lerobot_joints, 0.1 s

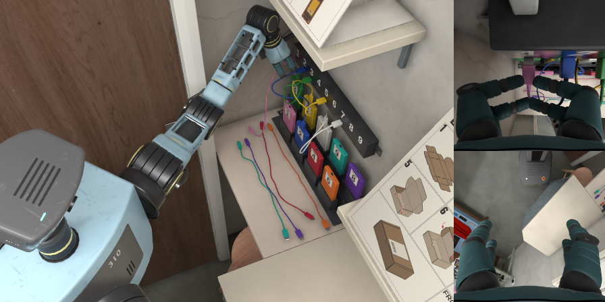R joints 150 29 -103 96 144 -103 -23, 330 -79 565, 0 0 -100, 0 100 0, 112, tips 19 -66 131, 19 66 131, -19 66 131, -19 -66 131. L joints -23 58 93 64 31 -101 62, 100 823 285, 18 29 -94, 76 -65 -5, 9, tips 19 11 107, 19 -14 109, -19 -5 107, -19 5 107. Torso joints 850. Base. Camera 502 -124 1240, -34 50 -80, 87 49 -6
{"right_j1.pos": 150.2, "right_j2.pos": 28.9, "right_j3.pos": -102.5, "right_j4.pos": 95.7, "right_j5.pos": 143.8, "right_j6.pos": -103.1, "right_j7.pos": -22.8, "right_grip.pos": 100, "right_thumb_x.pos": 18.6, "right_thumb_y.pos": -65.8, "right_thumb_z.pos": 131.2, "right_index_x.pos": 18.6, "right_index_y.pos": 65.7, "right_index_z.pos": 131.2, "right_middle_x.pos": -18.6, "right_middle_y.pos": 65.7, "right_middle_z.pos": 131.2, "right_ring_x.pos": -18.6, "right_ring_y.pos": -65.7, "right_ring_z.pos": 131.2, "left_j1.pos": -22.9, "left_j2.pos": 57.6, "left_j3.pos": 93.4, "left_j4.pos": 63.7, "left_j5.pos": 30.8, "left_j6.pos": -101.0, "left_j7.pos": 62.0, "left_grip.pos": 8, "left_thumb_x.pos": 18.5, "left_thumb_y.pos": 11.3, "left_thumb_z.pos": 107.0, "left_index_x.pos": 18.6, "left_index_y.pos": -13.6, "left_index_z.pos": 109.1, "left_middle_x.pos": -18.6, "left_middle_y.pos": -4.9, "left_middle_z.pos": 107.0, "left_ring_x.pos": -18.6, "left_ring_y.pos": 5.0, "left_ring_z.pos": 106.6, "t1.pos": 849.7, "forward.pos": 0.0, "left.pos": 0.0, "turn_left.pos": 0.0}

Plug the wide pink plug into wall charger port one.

{"right_j1.pos": 150.3, "right_j2.pos": 29.2, "right_j3.pos": -102.5, "right_j4.pos": 95.9, "right_j5.pos": 143.8, "right_j6.pos": -103.1, "right_j7.pos": -22.8, "right_grip.pos": 100, "right_thumb_x.pos": 18.6, "right_thumb_y.pos": -65.8, "right_thumb_z.pos": 131.2, "right_index_x.pos": 18.6, "right_index_y.pos": 65.7, "right_index_z.pos": 131.2, "right_middle_x.pos": -18.6, "right_middle_y.pos": 65.7, "right_middle_z.pos": 131.2, "right_ring_x.pos": -18.6, "right_ring_y.pos": -65.7, "right_ring_z.pos": 131.2, "left_j1.pos": -25.6, "left_j2.pos": 61.2, "left_j3.pos": 93.0, "left_j4.pos": 59.1, "left_j5.pos": 29.7, "left_j6.pos": -106.9, "left_j7.pos": 61.9, "left_grip.pos": 0, "left_thumb_x.pos": 18.5, "left_thumb_y.pos": -0.7, "left_thumb_z.pos": 98.5, "left_index_x.pos": 18.6, "left_index_y.pos": 6.8, "left_index_z.pos": 91.5, "left_middle_x.pos": -18.6, "left_middle_y.pos": 10.2, "left_middle_z.pos": 91.9, "left_ring_x.pos": -18.6, "left_ring_y.pos": -9.5, "left_ring_z.pos": 93.1, "t1.pos": 849.6, "forward.pos": 0.0, "left.pos": 0.1, "turn_left.pos": 0.0}
